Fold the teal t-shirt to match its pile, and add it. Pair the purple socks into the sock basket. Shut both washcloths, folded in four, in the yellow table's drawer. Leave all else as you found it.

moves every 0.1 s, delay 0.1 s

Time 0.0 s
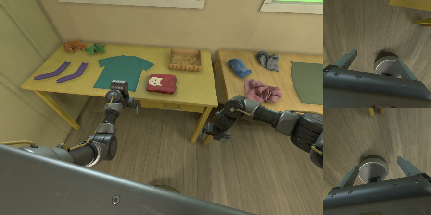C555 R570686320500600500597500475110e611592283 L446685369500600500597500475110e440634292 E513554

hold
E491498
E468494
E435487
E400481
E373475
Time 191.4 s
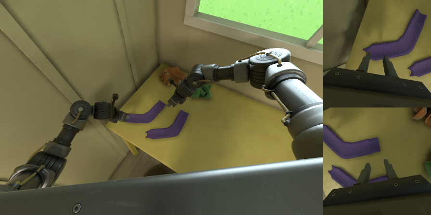C558 R511674361471593523561500579038e583575325 L446679344519590540591500458036e398629263 E494557

R469518513499502498500 L504514508496500502500
R476519511 L503513505496500502500
R484519509500501499500 L501512501496500502500
R489517507 L501510500497500501500
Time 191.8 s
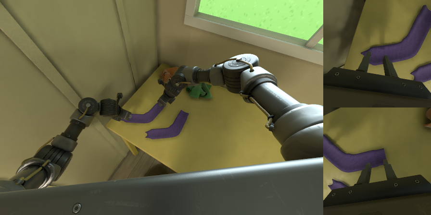C558 R500682367473594522563500578036e564580325 L448684346516593534590500457036e403628268 E494557

R493515504 L501507500498500501500
R495512503 L500506499498500501500
hold
hold
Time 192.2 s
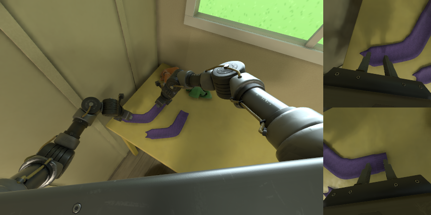C558 R497687369474594522563500578036e556585323 L448687347515594531590500457036e404628270 E494557

hold
hold
R500503500 L501502500e502505502
R499506501 L501505501
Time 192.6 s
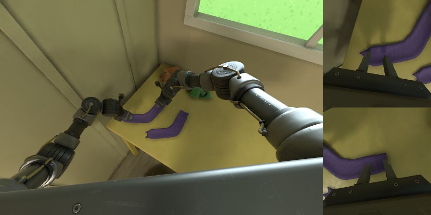C558 R497687369473594522563500578036e556586323 L448687347515594531590500457036e404628270 E494557

R499507501 L501507501
R499506501 L500506501
R499507500 L501507500
R499507500 L501507500
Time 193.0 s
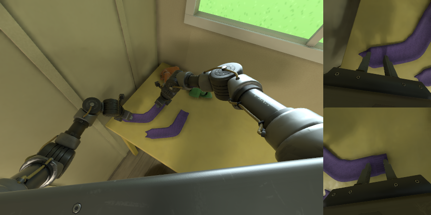C558 R497689369473594522563500578036e555587322 L448689347515594531590500457036e405628270 E494557

hold
hold
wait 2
R500501500 L500501500
R500501500500500500490 L500501500500500500490
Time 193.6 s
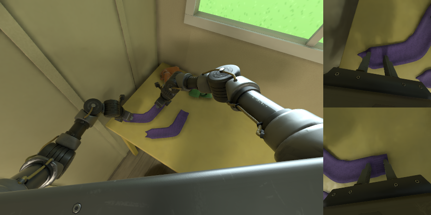C558 R496690369473594522563500578036e553588322 L449690347515594531590500457036e405628270 E494557

R499501499 L501501500
R499501499499500500490 L502501499499500500490
R499501498499500500490 L502501499499500500492
R499501498500500500490 L502501499500500500490
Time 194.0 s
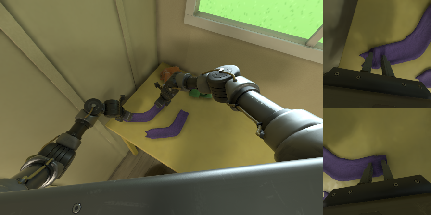C558 R496690369473594521563500578026e553588322 L449690347515594531590500457019e405628270 E494557

R499501498500500500490 L502501500
R498501498500500500490 L502501499500500500495
R499501499500500500493 L502501499
R499501498500500500495 L502501499500500500497
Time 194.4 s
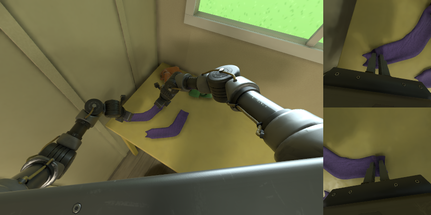C558 R495690368473594522563500578009e553588322 L450690347515594531591500457009e405628270 E494557

R499501498 L503501499
R499501498500500500495 L503501499
R498501498 L503501499
L502501499
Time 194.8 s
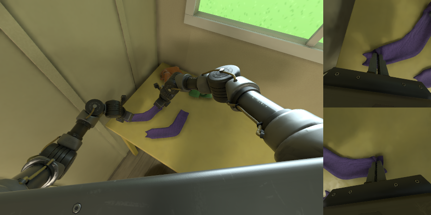C558 R495690368473594522563500578003e553588322 L451690346515594531591500458004e406628270 E494557

R499501498 L502501499
L502501499
R499501499
hold
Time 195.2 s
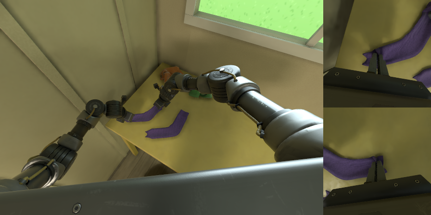C558 R494690367473594522563500578003e554588322 L451690346515594531591500458004e406629270 E494557

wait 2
R500495499 L501494500
R501487499 L502487500501500499500
R503477499 L503477500503500499500
R505472498 L505472497503500499500
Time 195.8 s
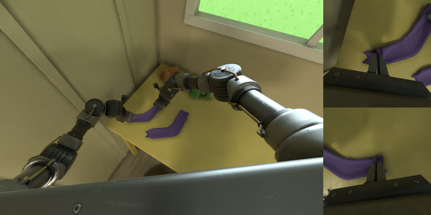C558 R494688367473594522563500578003e555587322 L451688346515594532591500457004e406629269 E494557

R509470495500499501500e523478510 L510470494504500498500
R513473492501498501500 L514472491504499498500
R517478490501498502500 L519478488503499499500e507503499
R519483489501498502500 L523482487503498499500e503498503
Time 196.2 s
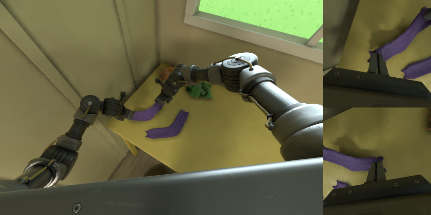C558 R498676365472593522562500578003e564578326 L455676343517591537591500458004e408630269 E494557

R522487489501497502500 L526487484503499499500e498495506
R522489488501497502500 L526490483502499499500e496494509
R522492487501498502500 L526492483502499499500e497493511
R522494487501498502500 L526494483502499498500e499493511
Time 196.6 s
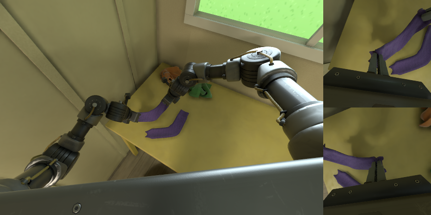C558 R506671360469592523559500581003e577574326 L464671337518590541591501460004e408629271 E494557

R523497486501497501500 L526497482501499499500e502494512
R524499485501497501500 L527499481500498500500e507492516
R523501485500497500500 L527500482500498500500e512492518
R523502485500497500500 L527502481499498500500e512488523
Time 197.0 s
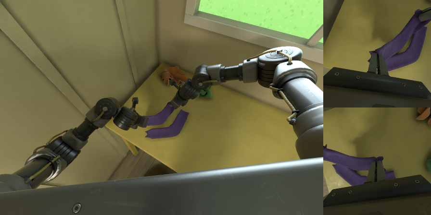C558 R515669354466591523557500582003e590573323 L475669330518588543592500462004e409626276 E494557

R523503485500497500500 L527503481499498500500e513481530
R523504485500497500500 L526504482499498500500e515476534
R523506485499497500500 L525506481499497500500e519478530
R522506485500497500500 L525506482e524481525
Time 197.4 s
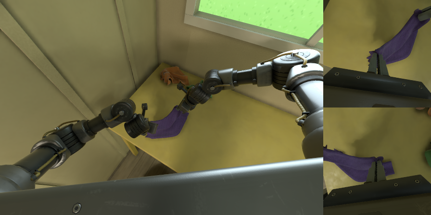C558 R524670348466591522553500585003e599573320 L486670322516589543593500464004e414619286 E494557

R518506487500498500500 L520506485499498500500e522487518
R513506489500498500500 L514505489e518492511
R507503495 L507503494e510496505
hold
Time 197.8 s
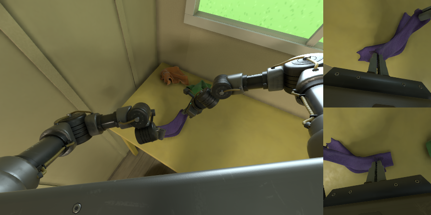C558 R531672343465591521550500586003e606573316 L494672316515589543594500467004e422613294 E494557

hold
hold
hold
hold
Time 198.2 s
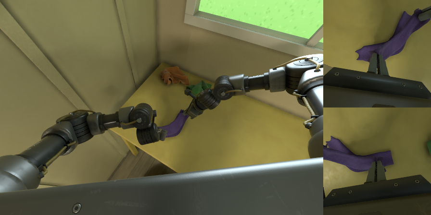C558 R532673342465591520550500587003e607573316 L495672315515589543594500467004e424613294 E494557

hold
R501502499 L501503498499500500500
R501506497499500499500 L502506496499499500500e503497503
R502511496499500498500 L503511496498499501500e504494506
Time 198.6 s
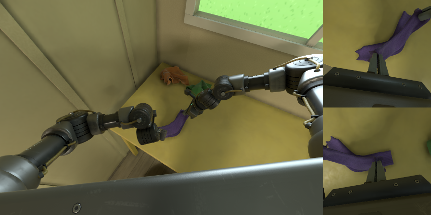C558 R532673342465591520550500587003e607574316 L495673315515589543594500467004e424613294 E494557

R502514497499500497500 L502514497497499501500e502496503
R501516500499500497500 L500516500496498501500
R498516502498500497500 L498515502496498501500
R496514505 L496514505497499501500
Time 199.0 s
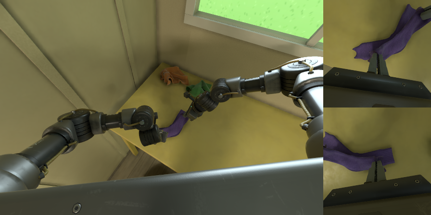C558 R533678341468593519550500587003e605576316 L495678314513591539595500469004e424612295 E494557

R495513507499500498500 L495514507497499501500
R494513507 L494514508497499501500
R495513506 L495513507497499500500
R496511505 L496511505497499500500
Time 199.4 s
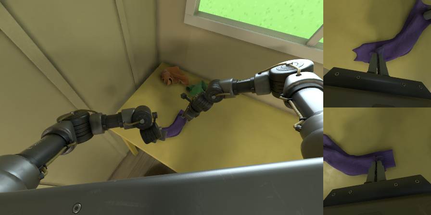C558 R531684344470594517550500587003e599580317 L494684317511593535596500471004e423613295 E494557

R497508504 L498508503498499500500
R498504502 L499504502499499500500
hold
hold
